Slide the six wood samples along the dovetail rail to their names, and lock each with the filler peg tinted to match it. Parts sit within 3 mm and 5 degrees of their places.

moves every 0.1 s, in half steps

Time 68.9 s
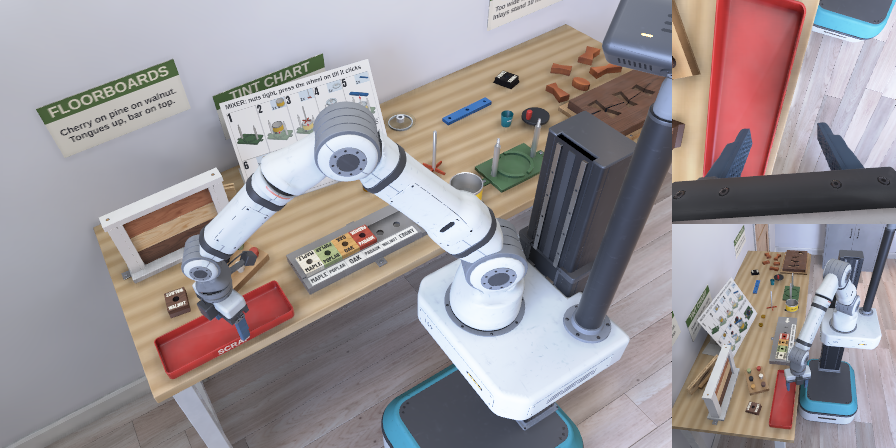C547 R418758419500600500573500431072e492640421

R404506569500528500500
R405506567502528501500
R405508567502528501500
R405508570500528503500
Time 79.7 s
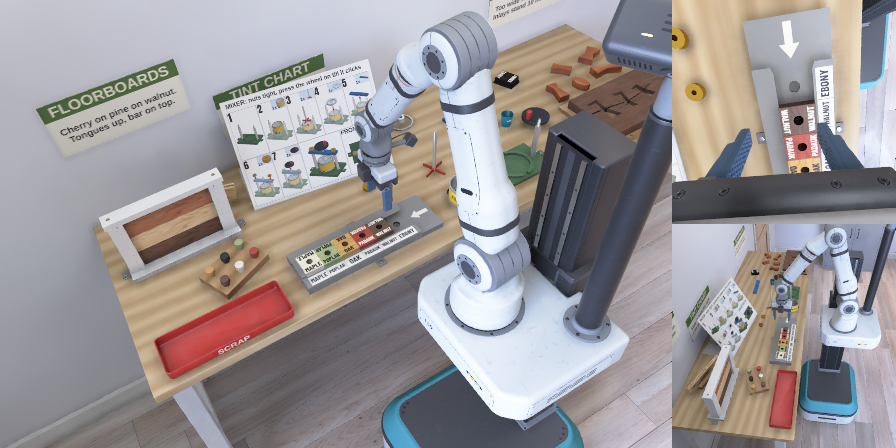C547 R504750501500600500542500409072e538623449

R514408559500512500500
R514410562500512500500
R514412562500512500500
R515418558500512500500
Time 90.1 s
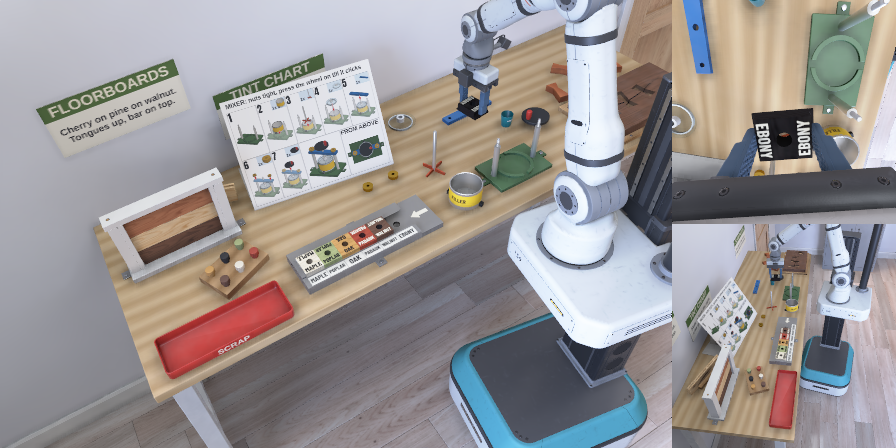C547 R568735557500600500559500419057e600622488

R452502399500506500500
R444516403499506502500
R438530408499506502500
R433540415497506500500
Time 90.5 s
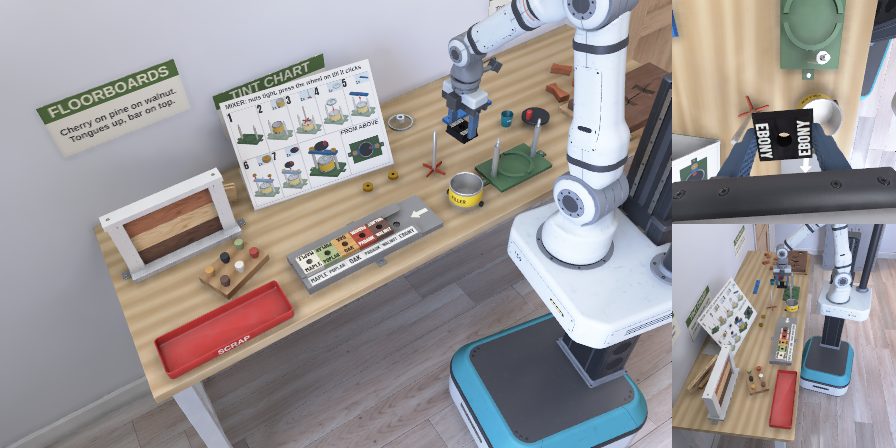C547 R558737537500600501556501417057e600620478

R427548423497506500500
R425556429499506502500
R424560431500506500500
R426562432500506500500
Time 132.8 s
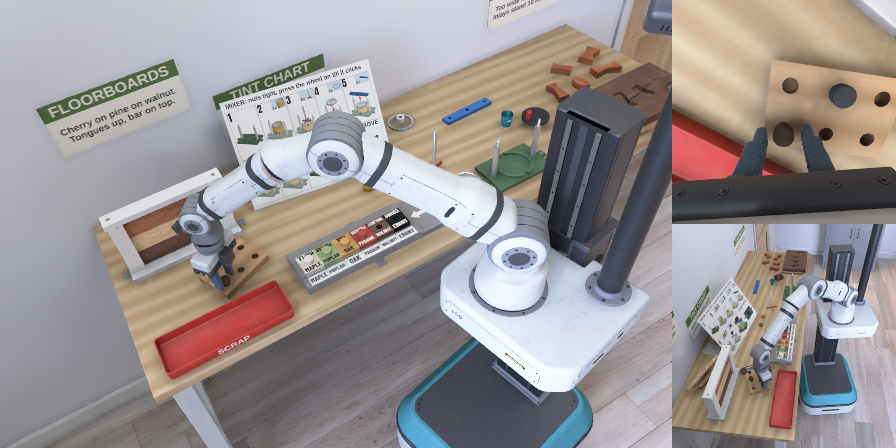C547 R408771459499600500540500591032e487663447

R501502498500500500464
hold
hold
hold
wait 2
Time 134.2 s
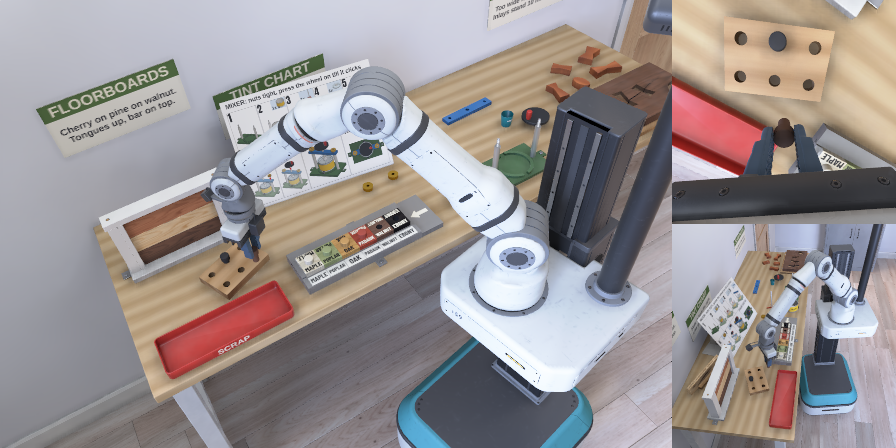C547 R431754467499600500543501590022e504644449

R605496536501504498500
R606498537500504500500
R606498537500504500500
R605498539
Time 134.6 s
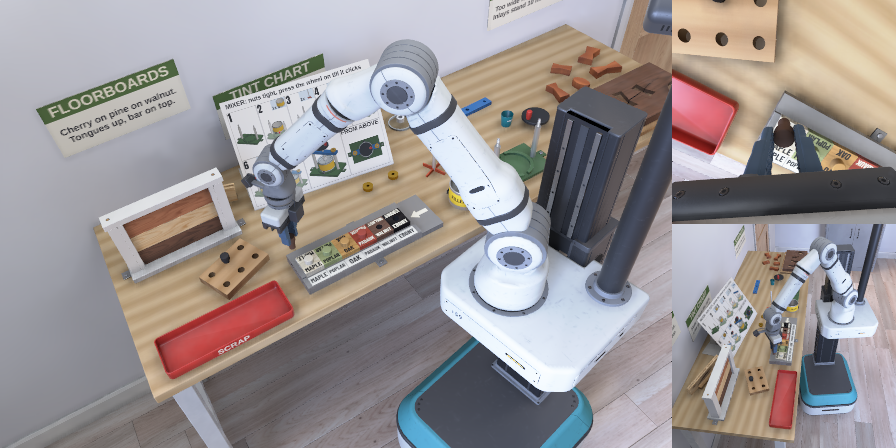C547 R452754474499600500546501589022e517634452

R604500538501504498500
R604500538
R605500536500504497500
R606500537500504497500
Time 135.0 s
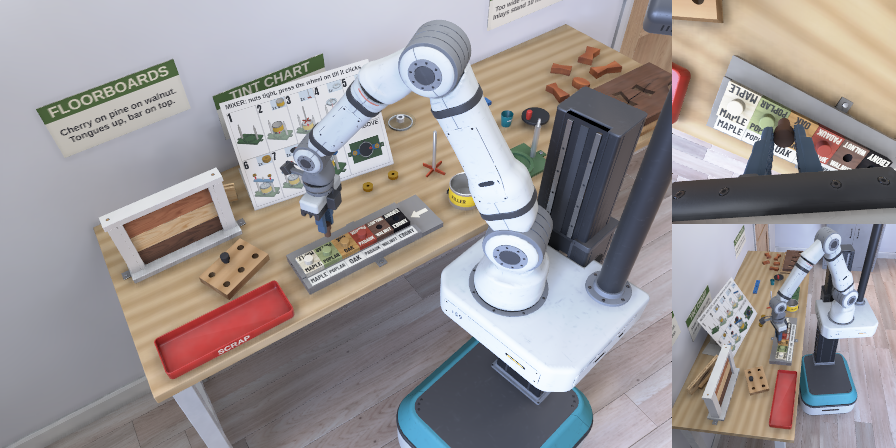C547 R474754482499600500548501588022e530628453

R604502538500504500500
R604502538500504500500
R602506536501504498500
R596510535
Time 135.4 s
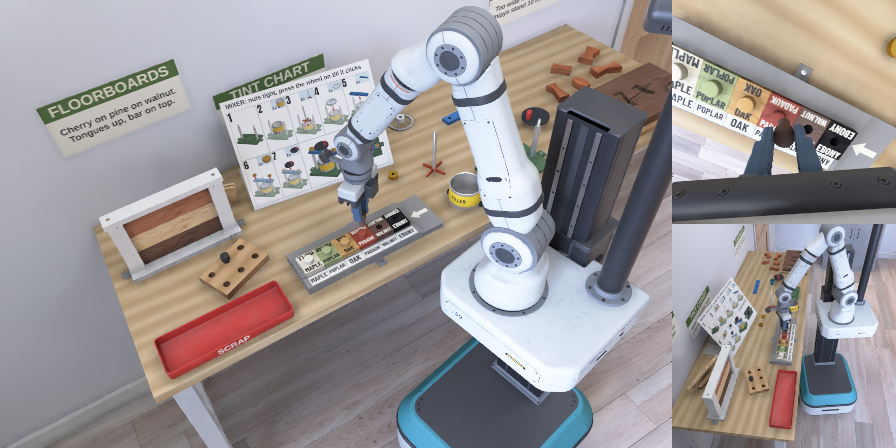C547 R492755489499600500550501587022e541624455

R573520525501502498500
R544526517
R520522507
hold
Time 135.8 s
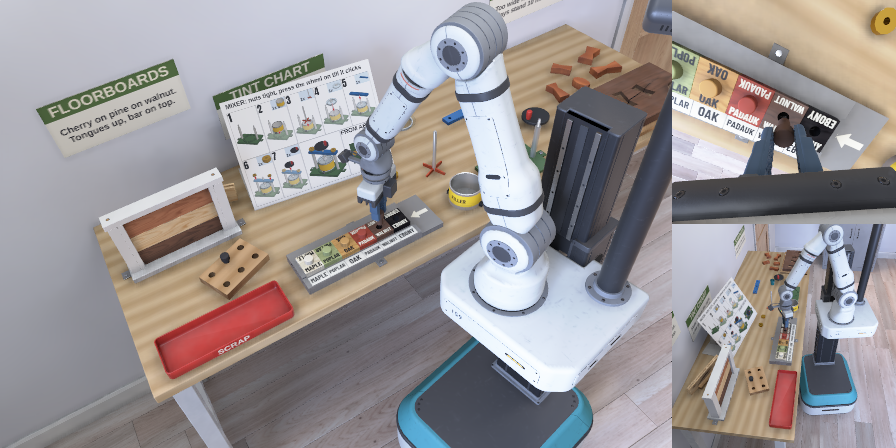C547 R503759493500600500551500586022e544624457

hold
hold
R499500502
hold
hold
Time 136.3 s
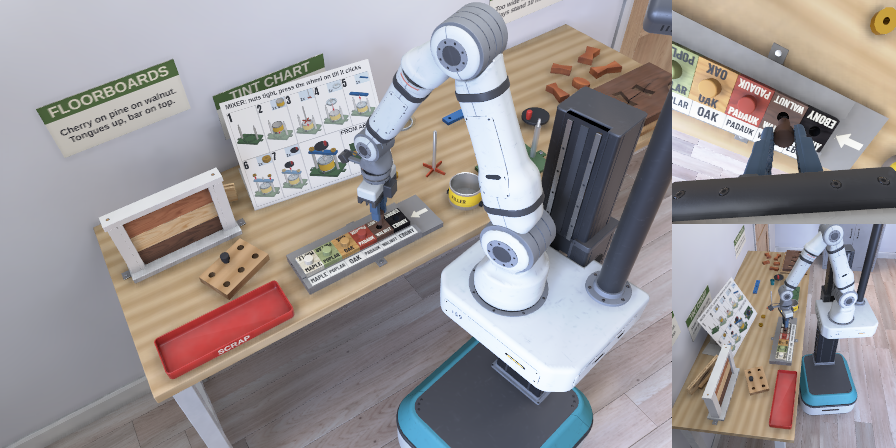C547 R503759493500600500551500586022e544624457

R499500502
hold
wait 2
R500502500
R498506499
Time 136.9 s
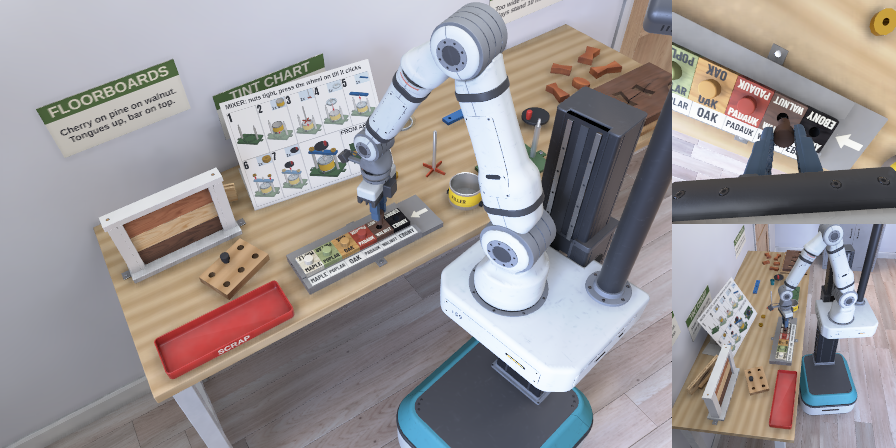C547 R503759493500600500551500586022e543624458

R497510498
R497510498
R498510499
R500510500
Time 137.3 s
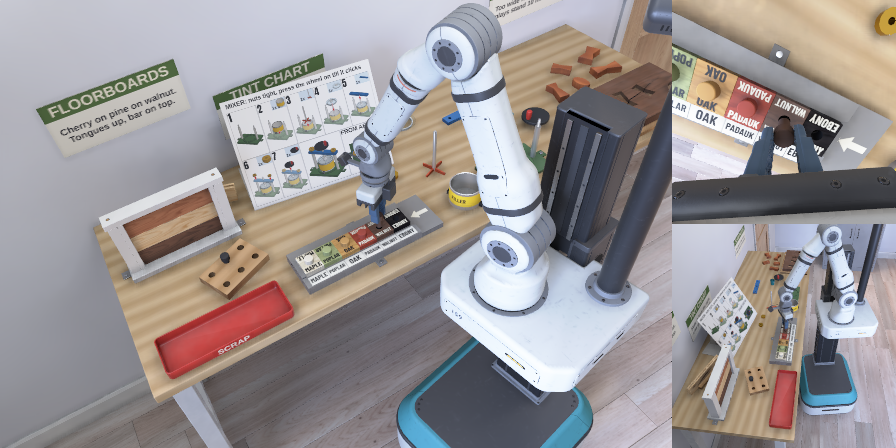C547 R503762493500600500551500586022e542625459

R500510500
R499510502
R500510500
R500512500
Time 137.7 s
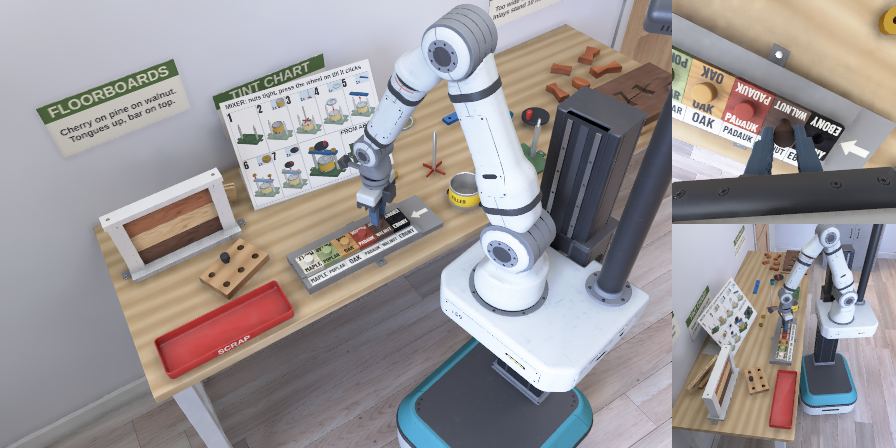C547 R503764493500600500551500586022e540626460

R500510500
R500510500
R500510500
R500510500
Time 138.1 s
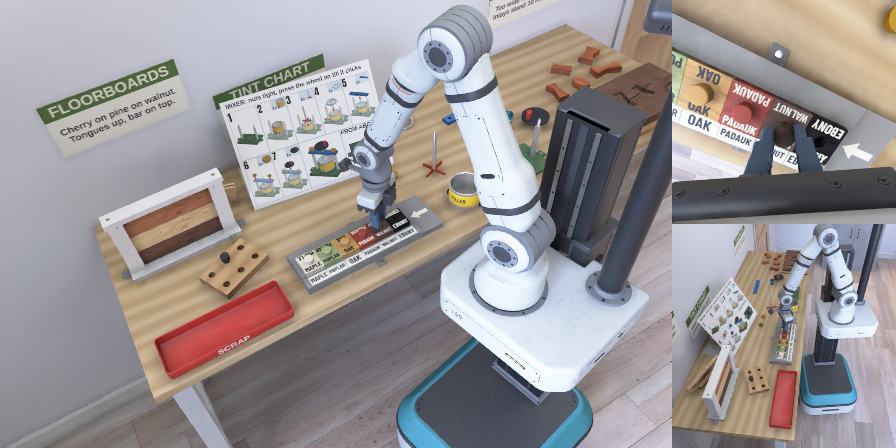C547 R503766493500600500551500586022e538627462

R500510500
R500510500
R500510500
R500510500
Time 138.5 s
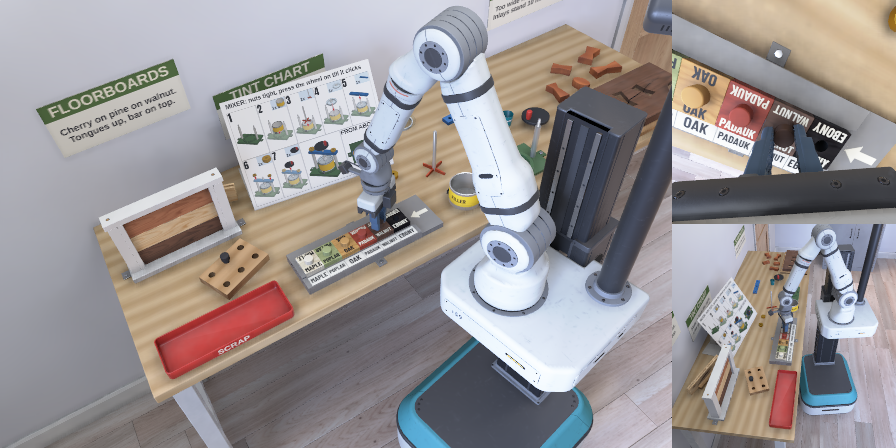C547 R503768493500600500551500586022e537628463

R500510500
R500508500
hold
R500502500
hold
R500502500500500500515
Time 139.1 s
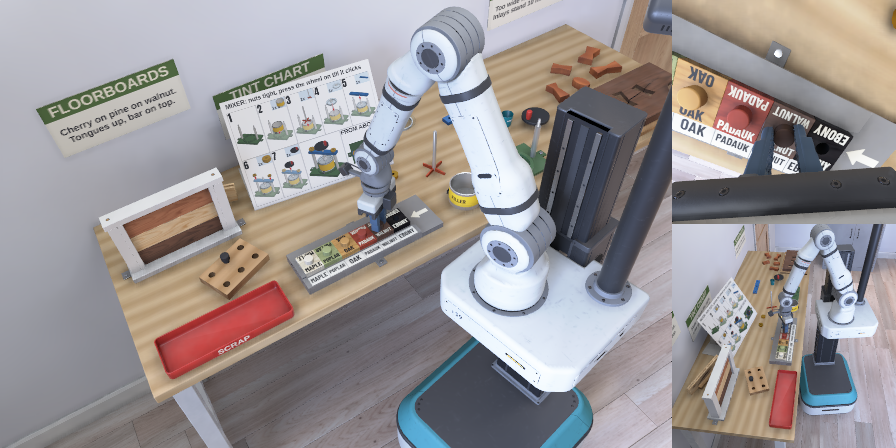C547 R503769493500600500551500586022e536628464

R500500500
hold
R499498502500502500500
hold
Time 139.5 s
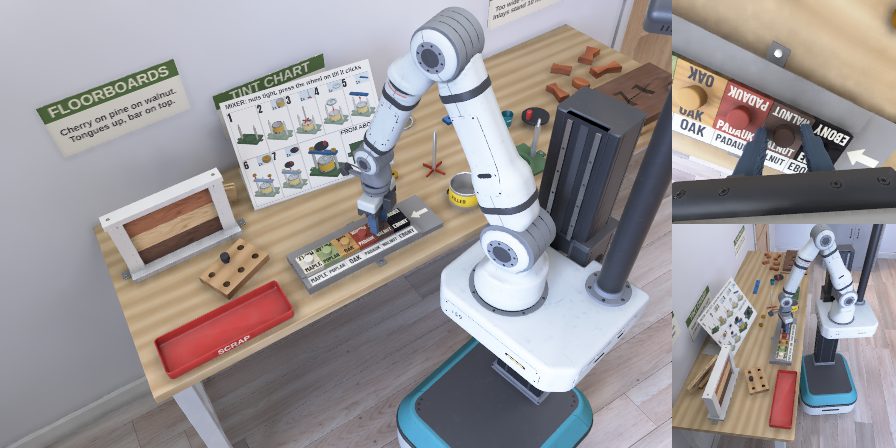C547 R503769493500600500551500586037e536629464

hold
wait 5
R500500497
hold
hold
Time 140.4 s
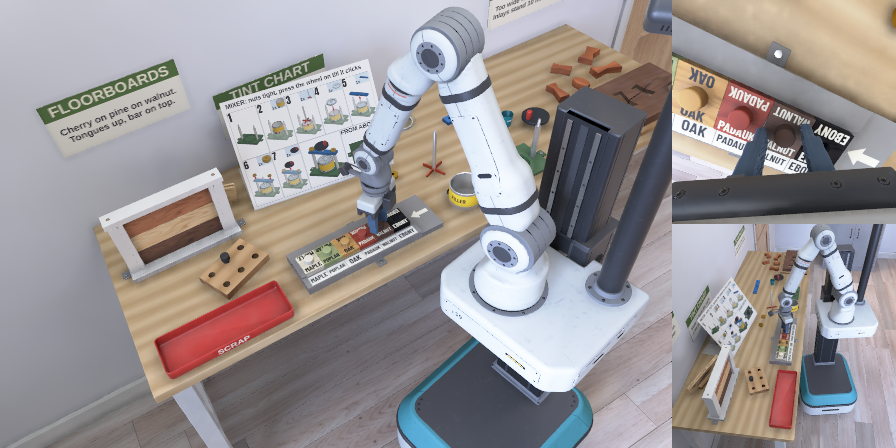C547 R502769493500600500552500586037e536628464

hold
R491474499500500500505
R474452496500498500500
R441454490
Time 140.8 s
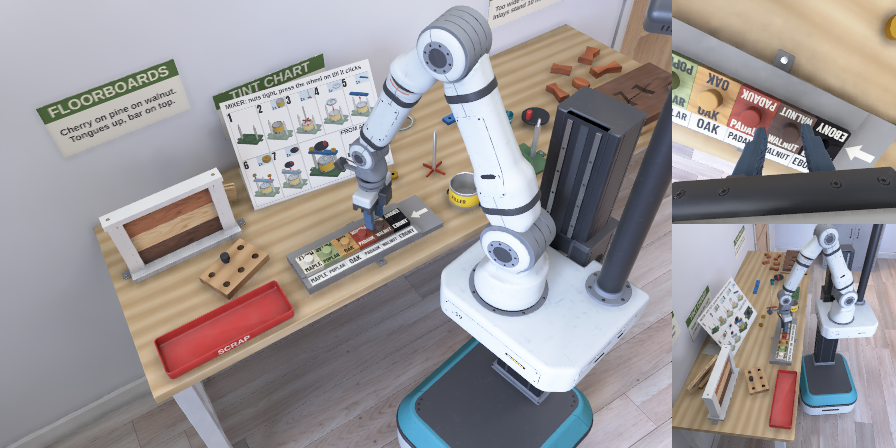C547 R499763492500600500551500586041e538627461

R410474485500496500500
R391490483
R388494481500496500500
R390496482499496502500
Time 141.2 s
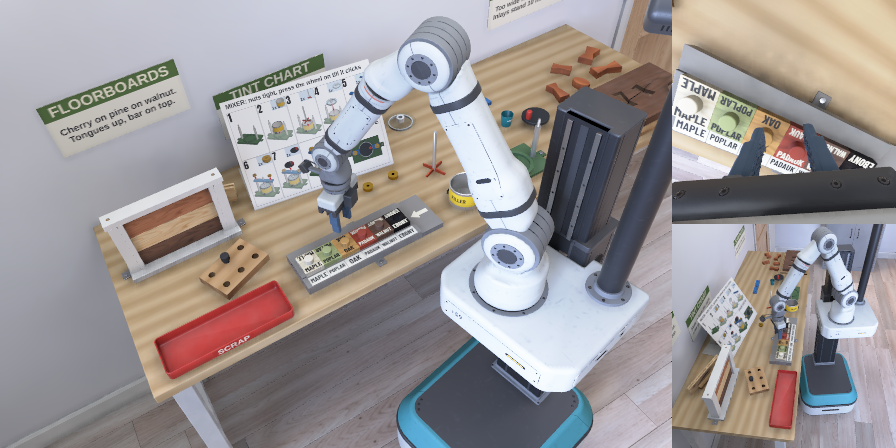C547 R477761488500600500549500587042e530629458

R388498484499496502500
R390500482500496500500
R391500480500496500500
R390500482499496502500
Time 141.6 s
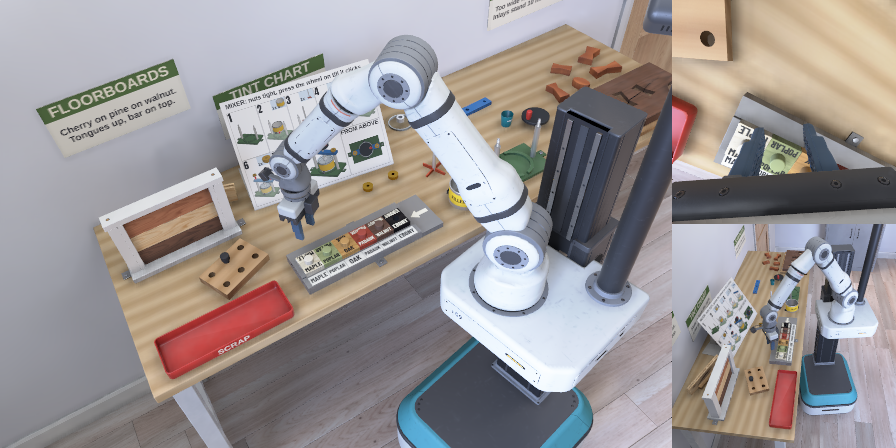C547 R455761484500600500546500589042e517636458

R391500483499496502500
R390500482502496501500
R390500482502496501500
R390500482499496502500
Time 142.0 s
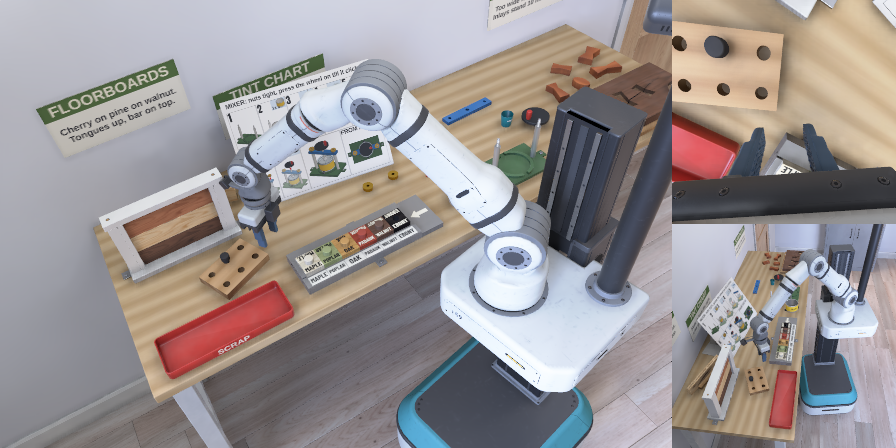C547 R432761481500600500544500590042e505645457

R391502483499496502500
R394502483500496500500
R398504484502496501500
R421512487
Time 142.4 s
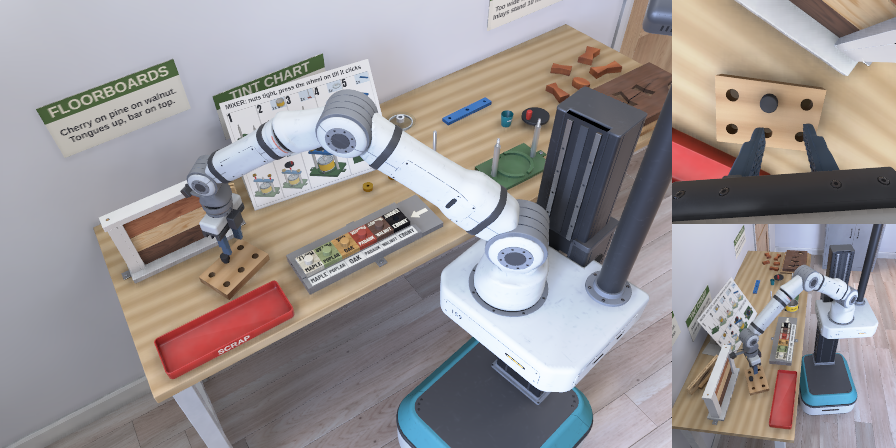C547 R410761477500600500541500591042e492658456

R446518493499498502500
R474514496499498502500
hold
hold
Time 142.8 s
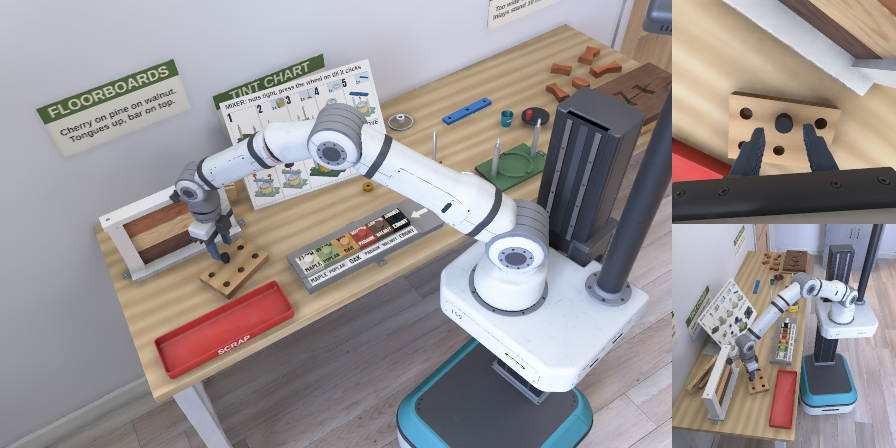C547 R405764476500600500540500592042e487665456

hold
R499514502
R499528502500502500500
R499536502
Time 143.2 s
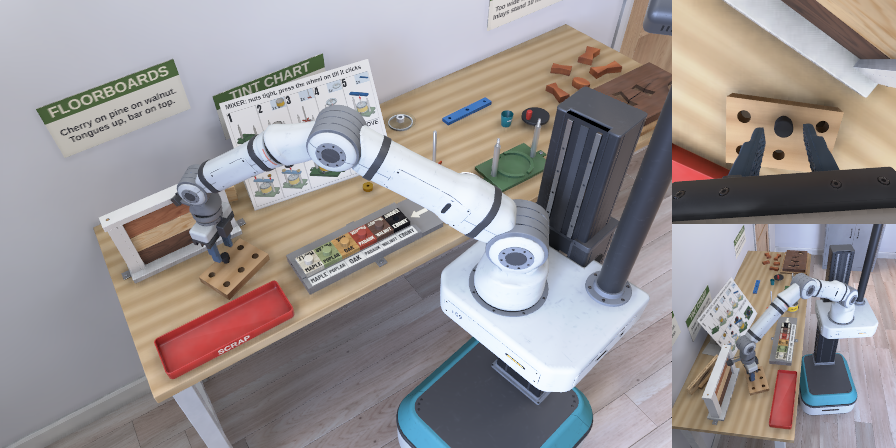C547 R405767477500600500541500591042e486666456

R499534502500500500460
R500522500500500500460
R500510500500500500460
hold
